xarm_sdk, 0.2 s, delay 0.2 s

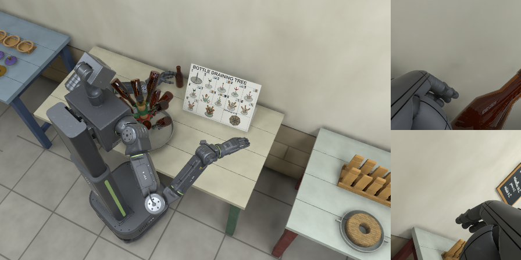R 389 -539 339, 52 -17 -84, 80 -26 55, 81, tips 12 -10 103, 17 88 105, 4 89 105, -10 90 103, -24 88 86. L 631 163 69, 61 -79 -7, -79 -61 0, 68, tips 13 1 104, 17 -79 107, 3 -81 105, -10 -81 102, -22 -77 91. Base. Camera -311 -970 1727, 38 38 -84, 69 -72 -1
right.set_servo_cartesian([388.9, -538.9, 338.7, 146.9, 0.1, 72.1])
right.set_gripper_position(850)
right.move_thumb(12.4, -10.5, 103.2)
right.move_index(17.5, 87.8, 104.7)
right.move_middle(3.6, 89.4, 105.0)
right.move_ring(-10.1, 90.5, 102.5)
right.move_little(-23.6, 87.9, 85.7)
left.set_servo_cartesian([631.0, 162.6, 68.8, -177.8, -86.2, -54.8])
left.set_gripper_position(720)
left.move_thumb(13.1, 0.7, 104.2)
left.move_index(17.2, -79.1, 107.1)
left.move_middle(3.1, -81.2, 105.0)
left.move_ring(-10.0, -81.0, 102.5)
left.move_little(-22.5, -77.3, 90.8)
base.move(0.0, 0.0, 0.0)

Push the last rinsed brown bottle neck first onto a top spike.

right.set_servo_cartesian([388.8, -538.9, 338.7, 146.9, 0.1, 72.1])
right.move_thumb(12.4, -10.8, 103.6)
right.move_index(17.5, 89.2, 104.5)
right.move_middle(3.6, 89.3, 105.5)
right.move_little(-23.6, 88.0, 85.8)
left.set_servo_cartesian([653.4, 133.9, 66.0, -178.4, -86.0, -54.0])
left.set_gripper_position(729)
left.move_thumb(12.1, 0.3, 104.1)
left.move_index(18.1, -82.6, 105.0)
left.move_middle(3.1, -78.5, 105.0)
left.move_ring(-11.0, -79.1, 102.4)
left.move_little(-23.2, -79.9, 89.4)
base.move(-0.1, 0.1, 0.0)
